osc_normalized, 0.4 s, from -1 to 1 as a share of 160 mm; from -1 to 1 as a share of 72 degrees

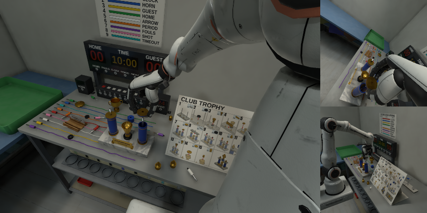R 467 259 231, -1 -1 -100, 18 98 -1, 40, tips 21 34 176, 34 96 178, 9 95 178, -14 61 79, -31 60 72. Base. Camera 21 93 634, 77 16 -62, 27 -96 8

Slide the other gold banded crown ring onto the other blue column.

[0.000, -0.004, -0.079, 0.000, 0.000, 0.000, 0.63, 0.000, 0.000, 0.000, 0.000, 0.000, 0.000, 0.000, 0.000, 0.000, 0.000, 0.000, 0.000, 0.000, 0.000, 0.000, 0.000, 0.000, 0.000]
